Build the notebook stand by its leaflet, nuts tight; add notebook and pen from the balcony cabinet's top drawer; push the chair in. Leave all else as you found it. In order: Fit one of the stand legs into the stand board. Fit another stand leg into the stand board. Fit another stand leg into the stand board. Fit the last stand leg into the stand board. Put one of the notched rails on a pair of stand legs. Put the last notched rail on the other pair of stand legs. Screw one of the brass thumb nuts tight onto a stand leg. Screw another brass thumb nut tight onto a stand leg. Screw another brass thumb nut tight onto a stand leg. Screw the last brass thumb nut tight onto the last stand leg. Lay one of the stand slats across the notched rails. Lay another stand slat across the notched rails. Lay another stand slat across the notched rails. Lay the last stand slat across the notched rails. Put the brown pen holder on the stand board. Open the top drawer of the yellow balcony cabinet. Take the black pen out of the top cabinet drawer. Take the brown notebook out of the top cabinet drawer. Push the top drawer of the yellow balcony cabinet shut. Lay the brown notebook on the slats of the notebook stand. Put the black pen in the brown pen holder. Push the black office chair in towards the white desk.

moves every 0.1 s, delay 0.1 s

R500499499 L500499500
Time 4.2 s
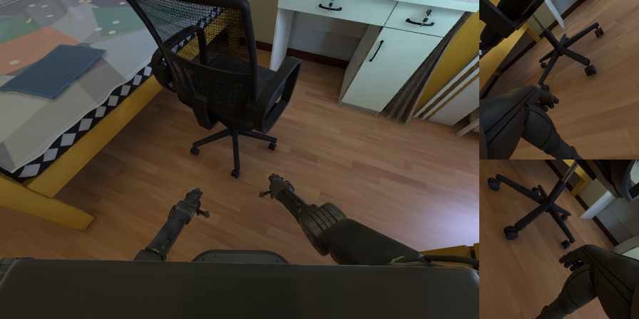C558 R539721348500600500501500600081t513490603i518589604m503590605r489590602l476588586e550621277 L453720327500600500499500400081t513510603i518411604m503410605r489410602l476412586e439630247 E501558

E492490
E472465
R500499500 E446431
E423403
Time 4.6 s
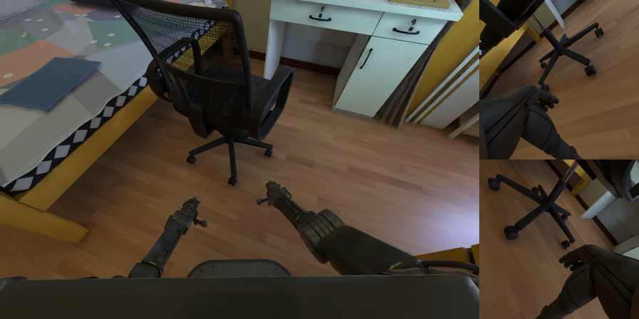C554 R533722349500600500496500600081t513490603i518589604m503590605r489590602l476588586e548622279 L448721324500600500504500400081t513510603i518411604m503410605r489410602l476412586e438631243 E498554

E414390
E421400
E444429
hold
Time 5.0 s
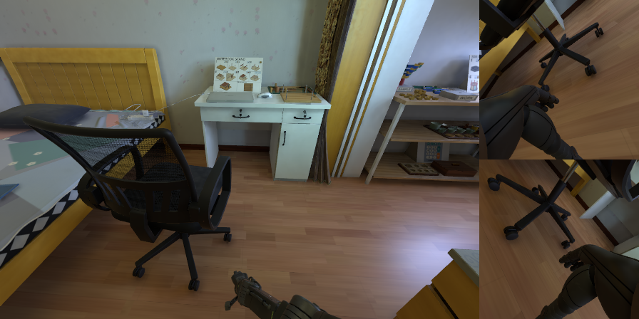C530 R493730351500600500463500593081t513490603i518589604m503590605r489590602l476588586e531629290 L422729299500600500537500407081t513510603i518411604m503410605r489410602l476412586e439639220 E479530

hold
hold
hold
hold
hold
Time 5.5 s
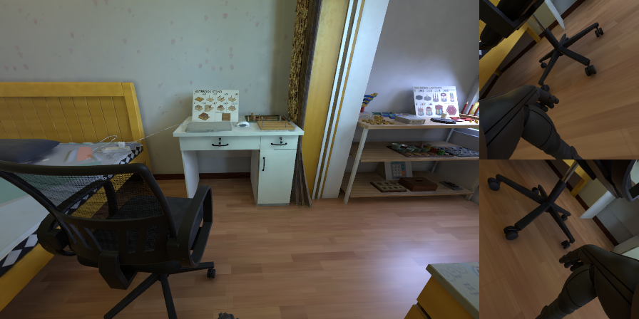C524 R485731350500600500457500590081t513490603i518589604m503590605r489590602l476588586e526631292 L417730293500600500543500410081t513510603i518411604m503410605r489410602l476412586e440640215 E475524

hold
R501498500e500499500
R501495500e500496500 L500496500
R500492499e500492500 L500492500e500492500
R500487499e500487500 L500487499e500488500
R500482499e499483500 L500483499e500483500
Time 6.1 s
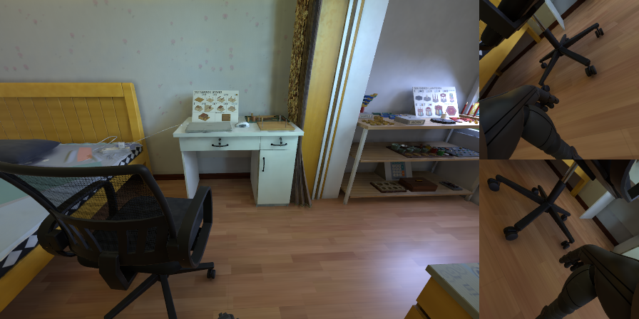C524 R485731350500600500457500590081t513490603i518589604m503590605r489590602l476588586e526631292 L417730293500600500543500410081t513510603i518411604m503410605r489410602l476412586e440641215 E475524

R501477500e499478500 L500478499e500478501
R501473499e500474500 L501474500e500474501
R501469499e505474498 L501470500e500472500
R500466499e511476496 L501466500e500471497
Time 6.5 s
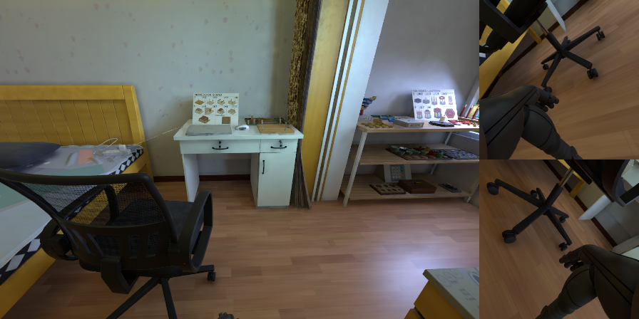C524 R485731350500600500457500590081t513490603i518589604m503590605r489590602l476588586e527632292 L417730293500600500543500410081t513510603i518411604m503410605r489410602l476412586e440642215 E475524

R500465500e514477494 L500465500e499471496
R500465500e512477495 L500466500e499472496
R500468499e506475497 L500469499e499472498
R501470499e502473499 L500470500e500472500
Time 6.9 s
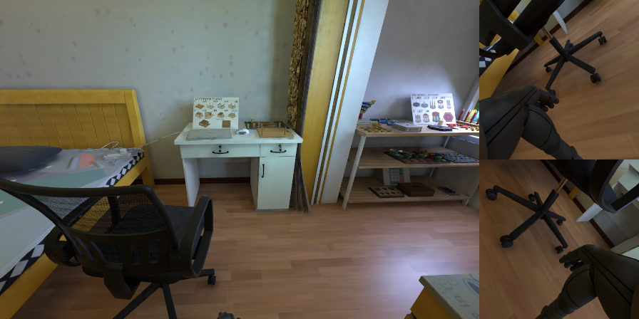C524 R485730350500600500457500590081t513490603i518589604m503590605r489590602l476588586e530634290 L417729293500600500543500410081t513510603i518411604m503410605r489410602l476412586e440641214 E475524

R501471499e500471500 L500471499e500471500
R501470500e500471500 L501471500e500471501
R501471500e498470501 L501472500e500471501
R500470500e499471501 L501471500e500471501
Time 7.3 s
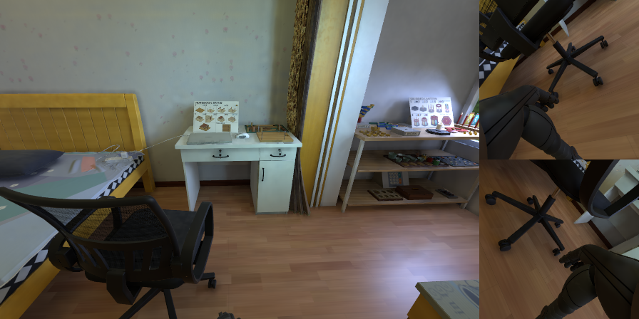C524 R485729350500600500457500590081t513490603i518589604m503590605r489590602l476588586e531634290 L417729293500600500543500410081t513510603i518411604m503410605r489410602l476412586e440642213 E475524

R500471499e498470501 L500471500e500471501
R500470499e500471500 L500470499e500471500
R501471499e499470501 L500470499e500471500
R500471500e498470501 L500471499e500471501
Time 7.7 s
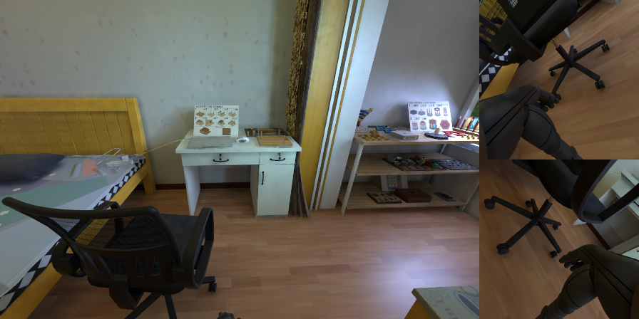C524 R485729350500600500457500590081t513490603i518589604m503590605r489590602l476588586e531634290 L417729293500600500543500410081t513510603i518411604m503410605r489410602l476412586e440642214 E475524

R500471500e498470502 L500472500e500471501
R500470500e501472500 L500471500e500471500
R500470499e502472499 L501470500e500472500
R501470499e501472499 L501470500e500472500
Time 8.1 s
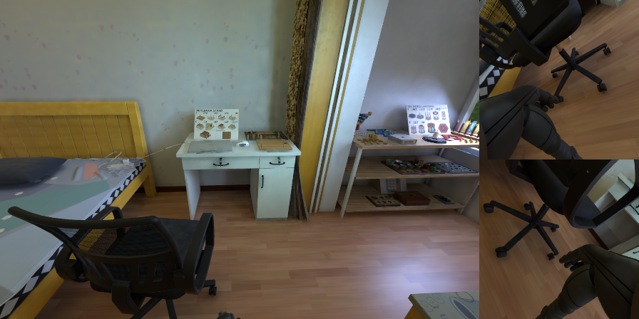C524 R485729350500600500457500590081t513490603i518589604m503590605r489590602l476588586e531634290 L417729293500600500543500410081t513510603i518411604m503410605r489410602l476412586e440641214 E475524

R501471499e498471501 L501471499e500471501
R500471499e497469502 L500472499e500471502
R500470500e498470501 L500471500e500471501
R500470500e499471501 L500471500e499471501
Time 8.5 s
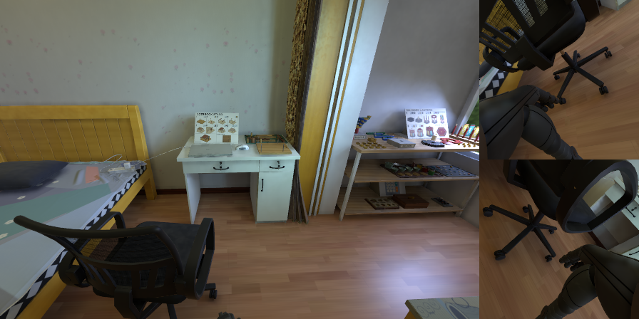C524 R485730350500600500457500590081t513490603i518589604m503590605r489590602l476588586e531634290 L417729293500600500543500410081t513510603i518411604m503410605r489410602l476412586e440642213 E475524

R501471500e499471501 L500471500e499471501
R501471499e500472500 L500470499e499471500
R501471499e498471501 L500471499e500471501
R500470499e499470500 L500470499e500471501
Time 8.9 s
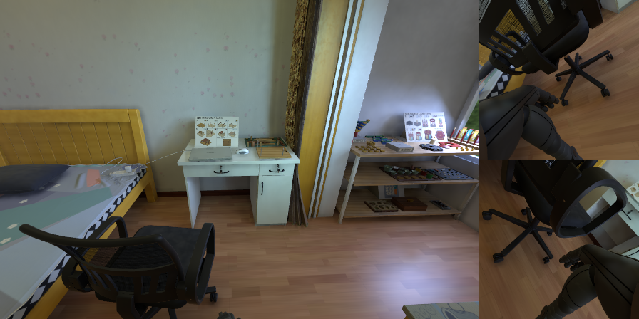C524 R485730350500600500457500590081t513490603i518589604m503590605r489590602l476588586e531634290 L417729293500600500543500410081t513510603i518411604m503410605r489410602l476412586e440641213 E475524

R500470499e499470501 L501471500e500471501
R500470500e499471501 L501470500e500471501
R501470500e500471501 L501471500e500471501
R501470500e500471500 L500470499e500471500
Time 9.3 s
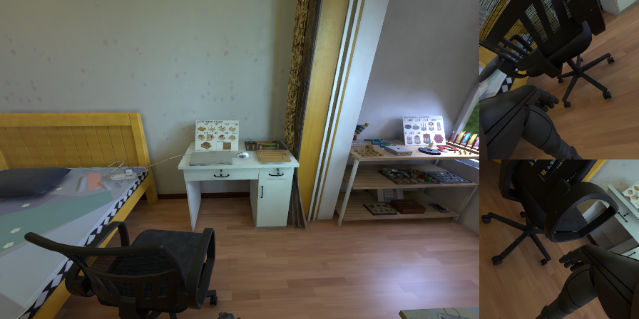C524 R485730350500600500457500590081t513490603i518589604m503590605r489590602l476588586e531634290 L417729293500600500543500410081t513510603i518411604m503410605r489410602l476412586e440641213 E475524

R501471499e499470501 L500471499e500471501
R500471499e498470501 L500471499e500471501
R500470499e499471500 L500471500e500471501
R500470499e499471500 L500471500e500471501
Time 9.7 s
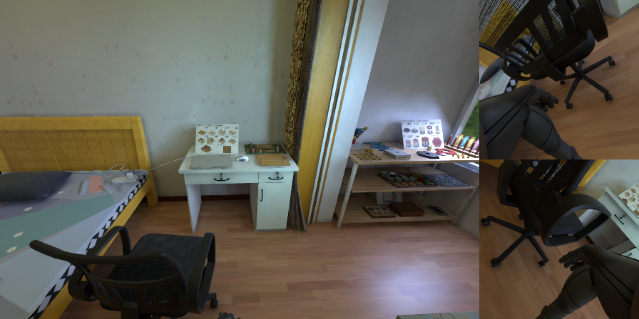C524 R485730350500600500457500590081t513490603i518589604m503590605r489590602l476588586e531634290 L417729293500600500543500410081t513510603i518411604m503410605r489410602l476412586e440642213 E475524

R500470499e499471500 L501470500e500471501
R501471499e498470501 L501471499e500471501
R501472500e494468503 L501472499e500471502
R501475500e486464507 L500475499e500471505
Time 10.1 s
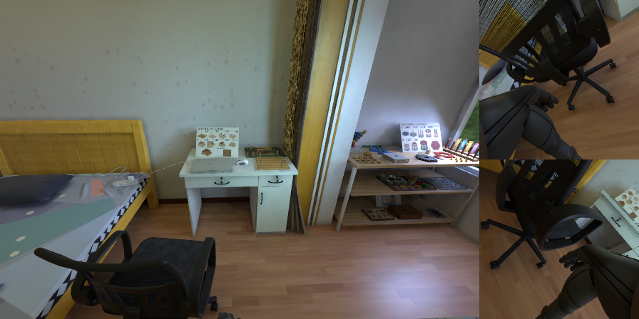C524 R485730350500600500457500590081t513490603i518589604m503590605r489590602l476588586e531634290 L417729293500600500543500410081t513510603i518411604m503410605r489410602l476412586e440642213 E475524

R500479500e484466508 L500479500e500474506
R500484499e487474506 L500484500e500480505
R500489499e493484503 L500489500e500487503
R500493499e497492501 Le500494501
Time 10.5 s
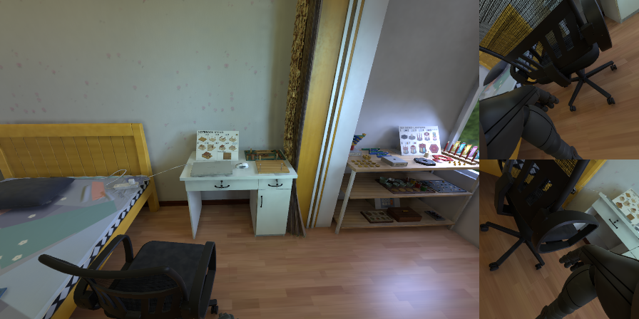C524 R485731350500600500457500590081t513490603i518589604m503590605r489590602l476588586e527632292 L417730293500600500543500410081t513510603i518411604m503410605r489410602l476412586e440641215 E475524

hold
hold
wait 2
Lr500501500
Li501500500m501500500r500517501l501507503
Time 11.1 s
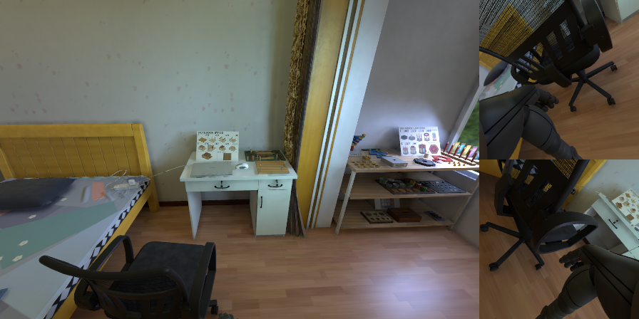C524 R485731350500600500457500590081t513490603i518589604m503590605r489590602l476588586e526631292 L417730293500600500543500410081t513510603i518411604m503410605r489410602l476412586e440640215 E475524

Li502500500r501544490l503531505
Lm502500500r502553464l506551489
Lr502538456l505546465
Ll505524460
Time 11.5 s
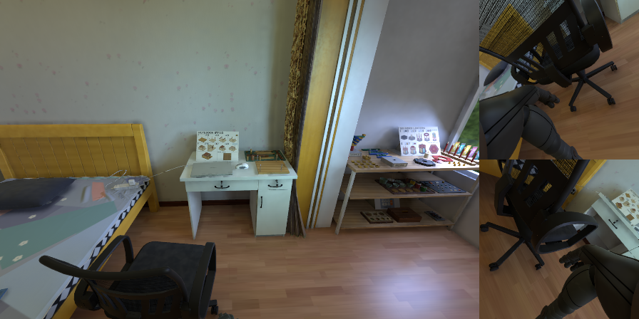C524 R485731350500600500457500590081t513490603i518589604m503590605r489590602l476588586e526631292 L417730293500600500543500410081t513510603i520411604m505410605r491461581l478455585e440640215 E475524

Ll502504475
Ll500499491
R503499498 L500497498t500498501i500505501m500503500r500499496l500500497
R511498492500499500500 L498490490500497500500t500492501i500511501m500508500r500499497
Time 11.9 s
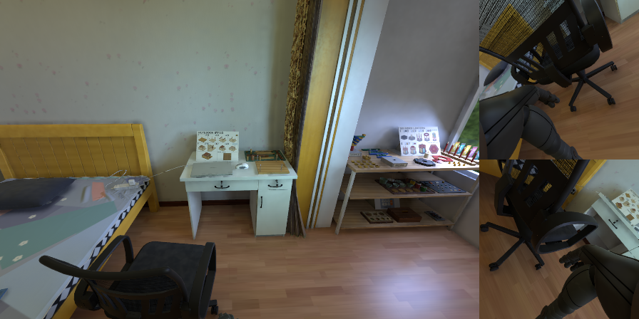C524 R485731350500600500457500590081t513490603i518589604m503590605r489590602l476588586e526631292 L417730293500600500543500410081t513511603i520411604m505411605r492467559l483467551e440640215 E475524

R521497482500497500500 L495481480500493500500t500489501i500514501m500512500
R532496470499495499500 L491471468500488500500t500488501i500512500m500512500e506498456
R541495459498493499500 L488462459500485500500t500488500i500511500m500512500e504495447
R546495453497492499500 L486457453500483501500t500488500i500511500m500512500e506491443
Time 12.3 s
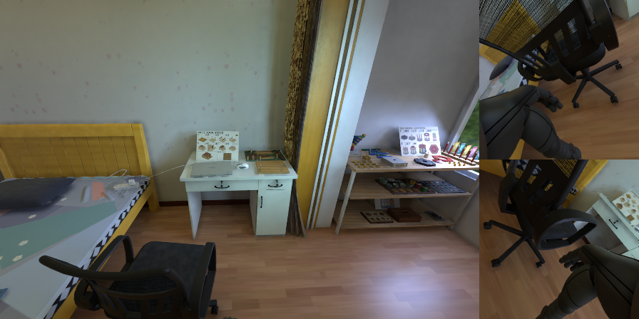C525 R491731345501600500454501589081t513490603i518589604m503590605r489590602l476588586e538635286 L415725287500600500550500413061t513499605i520427605m505423605r492466556l482468550e442640207 E475524

R549495451497492499500 L484455451500482500500t500489500i500511500m500512500e510489444
R550495451497492499500 L484454451500482500500t500489500i500505500m500511500e514487448
R551496451498492499500 L484454450500481500500t500491500i500505500m500505500e517485451
R551496452498492499500 L484453450500481501500t500497500m500504500
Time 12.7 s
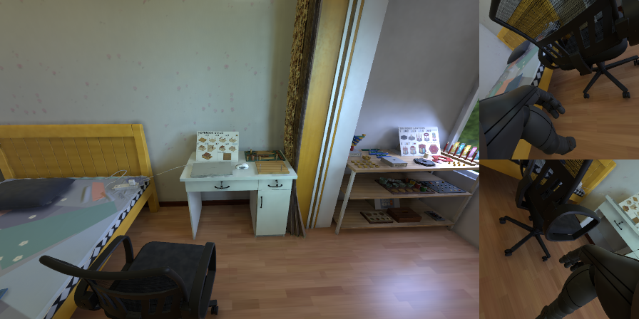C524 R506729330503600497447504585081t513490603i518589604m503590605r489590602l476588586e561638277 L410711273501600500565500424035t513485605i520437606m505438605r492466556l482468550e444637191 E475524

R551496452498492499500 L484453449500481501500i500501500m500501500
R551495452497492499500 L484453449500481501500t500495499i500504499m500505499r500500499
R551495452497492499500 L484454449500482500500t500498500i500501500m500501500
R550495453497492499500 L484454449500482500500t500495499i500503499m500502499
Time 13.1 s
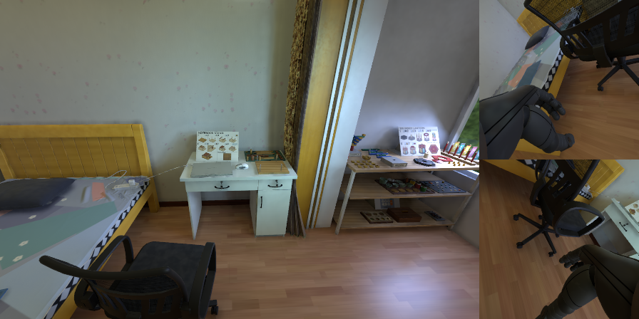C524 R522728316504600495440506580081t513490603i518589604m503590605r489590602l476588586e578633269 L405696258500600501579500439027t513481604i520441605m505441605r492466555l482468550e449632177 E475524

R549496455498492499500 L484454450499482500500t500501500i500499500m500499500
R542497461498493499500 L484454450499481500500e513476469
R534497469 L484456453499482500500e508475470
R522498480499497499500 L486462459499484501500e505477474
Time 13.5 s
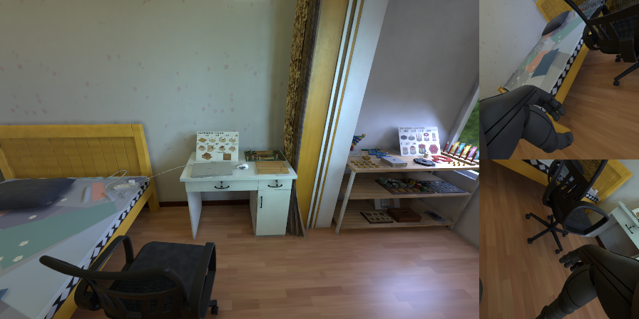C524 R536727302506600494434509574081t513490603i518589604m503590605r489590602l476588586e591626262 L400682242501600501590500456027t513480604i520441605m505441605r492466555l482468550e454625166 E475524

L489470467500488501500e505481480
L493481479500492501500e505488488
L496489489e503494494
L498496496499498500500e501498499
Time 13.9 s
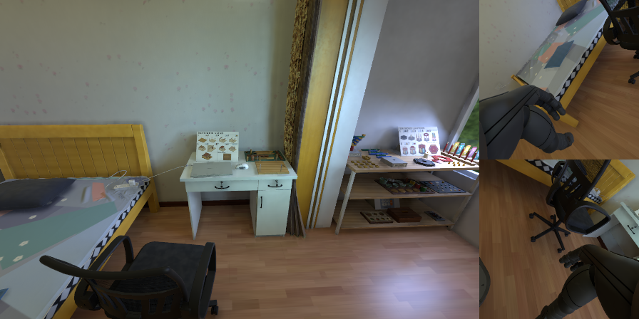C524 R540726299507600493432509573081t513490603i518589604m503590605r489590602l476588586e594624260 L397673232500600501594501467028t513481604i520441605m505441605r492466555l482468550e456618159 E475524

hold
hold
L500500500
E502500
E519507
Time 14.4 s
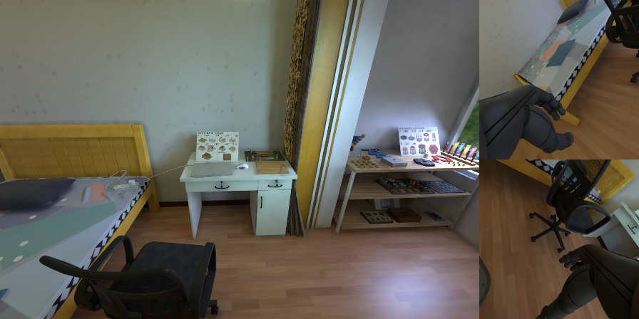C524 R540726299507600493432510573081t513490603i518589604m503590605r489590602l476588586e594624260 L397672232500600500595500468028t513481604i520441605m505441605r492466555l482468550e456618159 E475524

E548519
E577531
E592537
E583533
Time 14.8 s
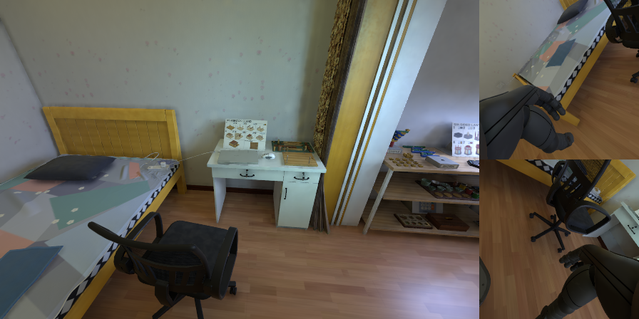C529 R553725290505600492448510585081t513490603i518589604m503590605r489590602l476588586e598622241 L399671252500600500587500450028t513481604i520441605m505441605r492466555l482468550e443617169 E486529

E555522
hold
hold
hold
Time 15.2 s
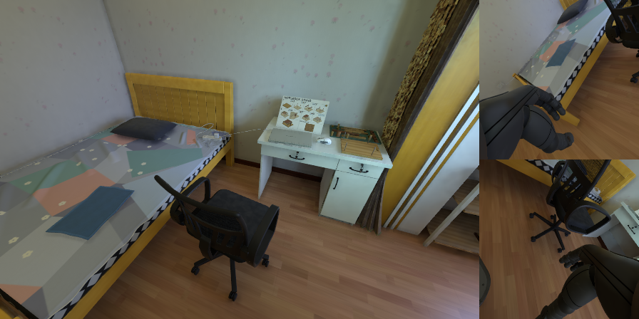C534 R565723276503600491469510595081t513490603i518589604m503590605r489590602l476588586e597621218 L407669275500600500573500431028t513481604i520441605m505441605r492466555l482468550e430615184 E500534

hold
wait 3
B503495496
B508487488
B513477480
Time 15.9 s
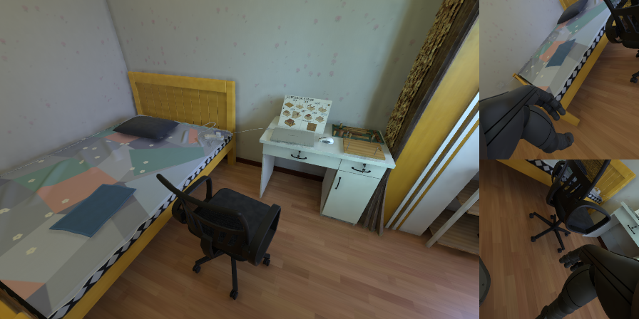C534 R565723276503600491470510595081t513490603i518589604m503590605r489590602l476588586e598621218 L407669276500600500572500431028t513481604i520441605m505441605r492466555l482468550e430615185 E500534

R503502502 B518468472
B523460465
B527453459
B529447454
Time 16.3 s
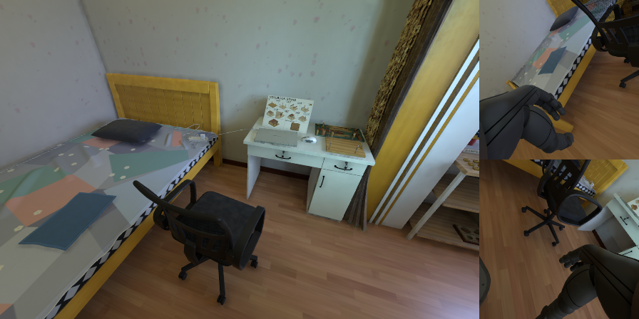C534 R566723276503600491470510595081t513490603i518589604m503590605r489590602l476588586e598621218 L408669276500600500572500431028t513481604i520441605m505441605r492466555l482468550e430615185 E500534

B531443450
B533440447
B535437445
B535436445
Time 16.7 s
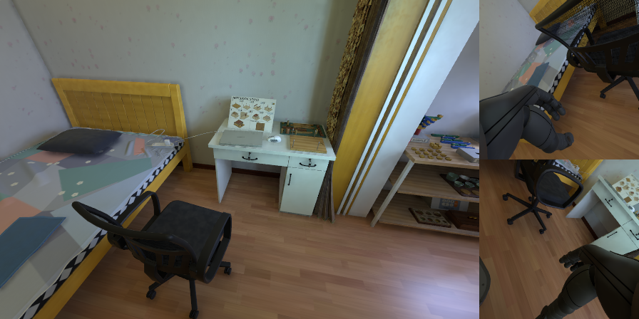C534 R565723276503600491470510595081t513490603i518589604m503590605r489590602l476588586e598621217 L407669276500600500572500431028t513481604i520441605m505441605r492466555l482468550e430615185 E500534

B534438446
B532441449
B530445452
B527450457
